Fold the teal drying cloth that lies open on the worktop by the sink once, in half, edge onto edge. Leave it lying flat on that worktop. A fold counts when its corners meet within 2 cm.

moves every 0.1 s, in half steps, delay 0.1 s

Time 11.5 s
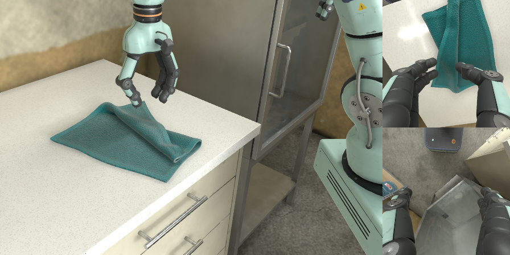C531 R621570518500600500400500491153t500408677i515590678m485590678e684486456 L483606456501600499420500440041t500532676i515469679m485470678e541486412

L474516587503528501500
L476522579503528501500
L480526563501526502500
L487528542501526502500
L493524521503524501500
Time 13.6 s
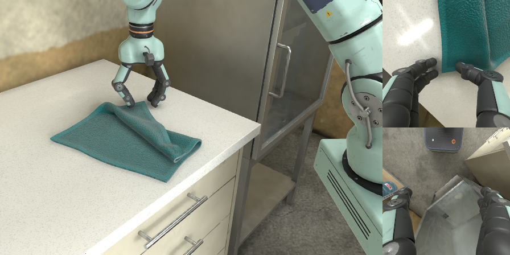C531 R622570518500600500400500491153t500408677i515590678m485590678e684486456 L478625482499600500409499459040t500532676i515469679m485470678e529501434

Li500500499
Li500503499m500501500
Lt500497501i500506500m500504501
Lt500493500i500504500m500508500
L503506501t500496500i500504500m500505500
Lt500495500i500505500m500505500
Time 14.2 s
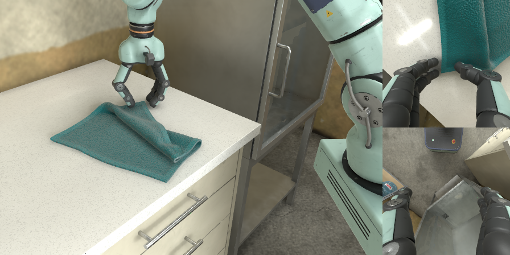C531 R621570518500600500400500491153t500408677i515590678m485590678e684486456 L478624482499600500409499459033t500529677i515474678m485473678e530500434

Lt500496500m500504500
hold
Lt500497499i500503499m500503499
Lt500488496i500510497m500510497
Lt500480492i500516494m500515494
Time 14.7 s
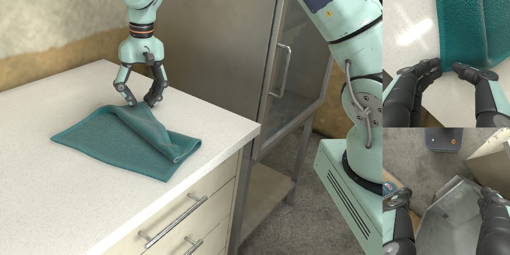C531 R621570518500600500400500491153t500408677i515590678m485590678e684486456 L478625482499600500409499459021t500523675i515480677m485480678e529501434

Lt500484494
Lt500494499i500506499m500506499
Lt500500502i500501501m500501501
Lt500503502i500499501m500500501
Lt500500501i500501500m500502500
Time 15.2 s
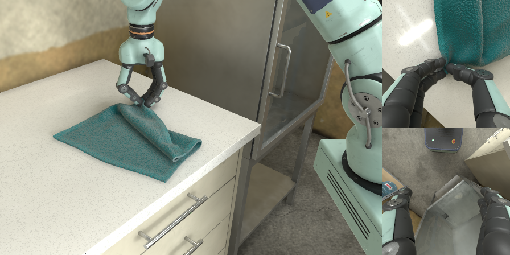C531 R621570518500600500400500491153t500408677i515590678m485590678e684486456 L478625482500600500409500459000t500511672i515490675m485489675e529501434

Lt500492497i500508497m500509497
L499500498t500484493i500514495m500514495
L498488496500498500500t500484492m500514494
L496474496500494500500t500484492i500514494m500514494
L490456489500488500500t500483492m500514494
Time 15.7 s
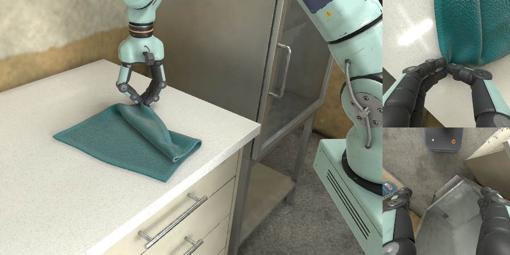C531 R621570518500600500400500491153t500408677i515590678m485590678e684486456 L478623482500600500409500458000t500510673i515492675m485492675e530500433

L482446482500484500500
L471442472500480500500
L461446461499480498500i500514494
L451454451499480498500m500515494
L447466446500480500500i500515494
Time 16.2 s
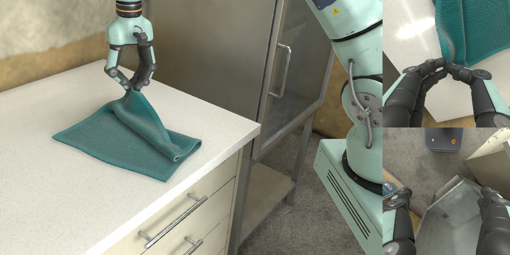C531 R621570518500600500400500491153t500408677i515590678m485590678e684486456 L469609473500600500418500443000t500510673i515492676m485492676e531496426

L443478443500480500500t500483491
L440488443500480500500t500482491m500515493
L439498441500480500500i500515493
L442506442500480500500
L446516444498480501500
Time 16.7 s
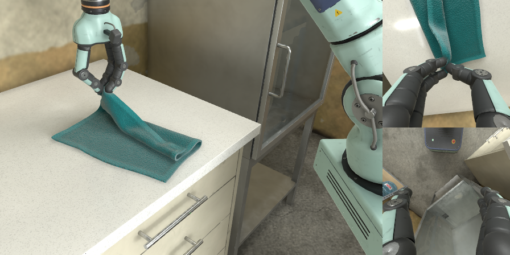C531 R621570518500600500400500491153t500408677i515590678m485590678e684486456 L453606457501600501430501428000t500510674i515492676m485492676e526499423

L448522450498480501500
L461524461500480500500
L472522471501480502500
L486512485
hold
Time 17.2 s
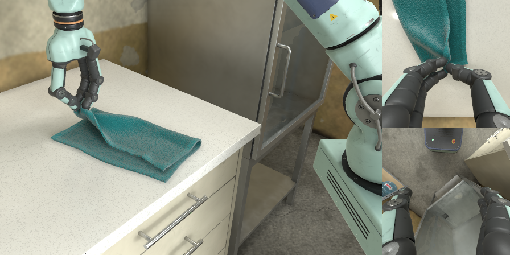C531 R621570518500600500400500491153t500408677i515590678m485590678e684486456 L444611448500600500443500418000t500510674i515492676m485492676e521504423

hold
hold
hold
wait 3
L490516494500494500500
L479530488500490500500
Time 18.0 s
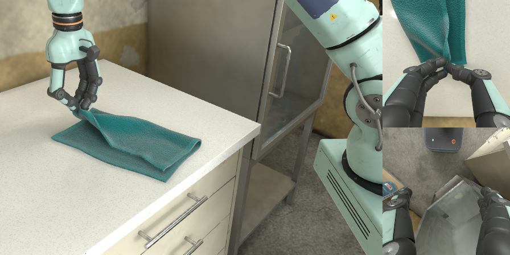C531 R622570518500600500400500491153t500408677i515590678m485590678e684486456 L443612448500600500444500417000t500510674i515492676m485492676e520505423

L478540487500488500500t500482491
L481540489500488500500
L488532490500490500500m500515493
L495522494500490500500
L499512498t500491495i500506496m500506496
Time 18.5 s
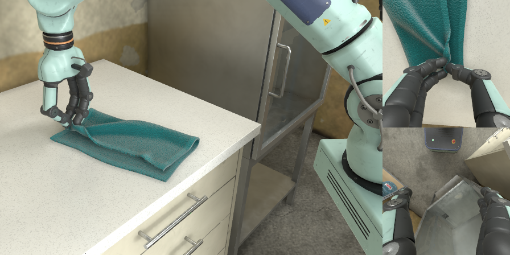C531 R621570518500600500400500491153t500408677i515590678m485590678e684486456 L439621445500600500452500412000t500509674i515492676m485492676e516510424

L500506500t500509501i500490501m500490501
Lt500521503i500479502m500479502
Lt500523503i500478502m500477502
Lt500515502m500485501
Li500494500m500494500
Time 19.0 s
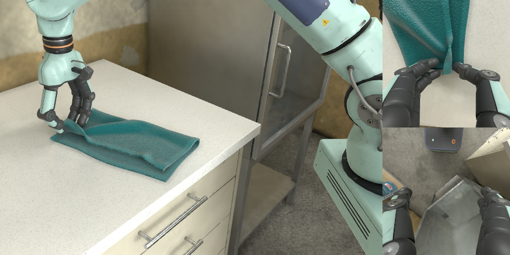C531 R621570518500600500400500491153t500408677i515590678m485590678e684486456 L439622445500600500453500411038t500531676i515471678m485470678e515511425

Lt500501500i500499500m500499500
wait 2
L501486497
L503468496t500502500i500498500m500499500
L505444493t500505500i500495500m500495500
L510428488t500508500i500492500m500492500
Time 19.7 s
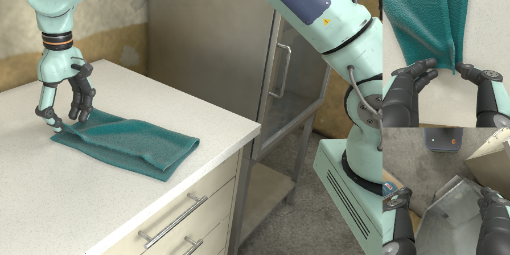C531 R621570518500600500400500491153t500408677i515590678m485590678e684486456 L439618444500600500453500411042t500533676i515468678m485468678e517508423

L517420480t500510500i500490500m500490500
L526420476t500511500i500489500m500489500
L534424470t500511500i500488500m500488500
L541430466t500511500i500488500m500488500
L547438463t500511500i500488500m500488500
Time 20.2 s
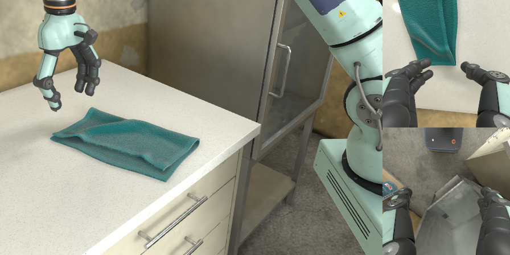C531 R621570518500600500400500491153t500408677i515590678m485590678e684486456 L446597438499600500453500412074t500549676i515453678m485453678e528495415

L551444459t500511500i500489500m500489500
L556450456t500511500i500489500m500489500
L561454456t500511500i500489500m500489500
L553464463t500511500i500489500m500489500
L541474471t500513500i500489500m500489500
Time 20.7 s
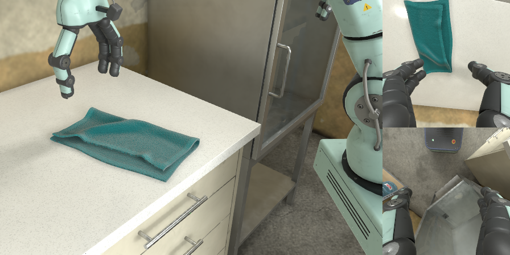C531 R621570518500600500400500491153t500408677i515590678m485590678e684486456 L460583427499600500453500411109t500566677i515435678m485435678e542484402

L523488484t500510500i500489500m500489500
L508496494t500507500i500489500m500489500
Lt500509501i500489500m500489500
Lt500510501i500489500m500489500
Lt500508501i500491500m500491500
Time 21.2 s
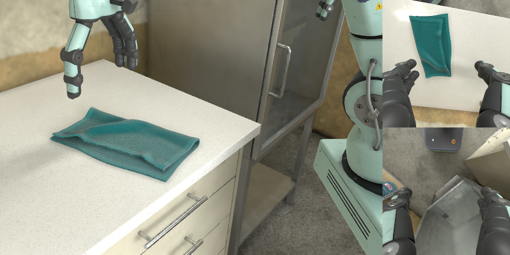C531 R621570518500600500400500491153t500408677i515590678m485590678e684486456 L464581424500600500453500411143t500583677i515417678m485417678e545482400

Lt500505500
Lt500505499
Lt500499499i500502500m500502500
L512508496500502500500t500494499i500505500m500505500
L524516495t500491500i500508500m500508500
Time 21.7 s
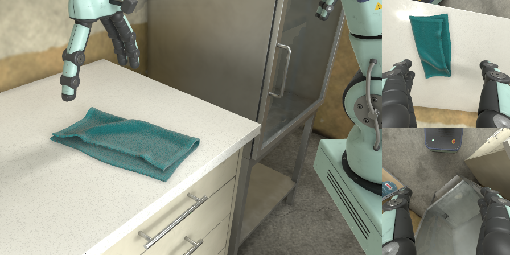C531 R621570518500600500400500491153t500408677i515590678m485590678e684486456 L464581424500600500453500411152t500590677i515410678m485410678e545482400

L530522494500504500500t500490500i500509500m500509500
L534526492500504500500t500491500i500510500m500510500
L533528490500504500500t500493499i500510499m500510499
L533526490500504500500t500495499i500510499m500510499
L534528492500504500500t500495500i500510500m500510500
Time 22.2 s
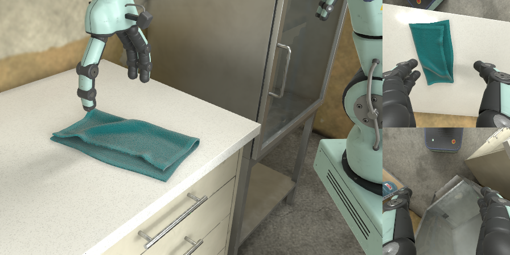C531 R621570518500600500400500491153t500408677i515590678m485590678e684486456 L473588422500600500450500413124t500574677i515428678m485428678e550480396

L534530492500504500500t500494500i500510500m500510500
L531530491500504500500t500493500i500511500m500511500
L531528491500504500500t500492500i500511500m500511500
L531530491t500492500i500511500m500511500
L530532492500504500500t500492500i500511500m500511500
